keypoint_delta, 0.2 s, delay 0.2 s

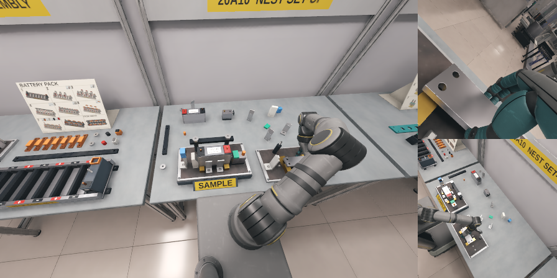R 460 625 340, 0 100 0, 9 0 -100, 44, tips 13 12 105, 17 68 106, 4 68 105. Base. Head -6 53. Camera 691, 0 80 61, 100 0 0

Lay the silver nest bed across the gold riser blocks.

R500513500501499486499499516t502528493i500482497m500490498
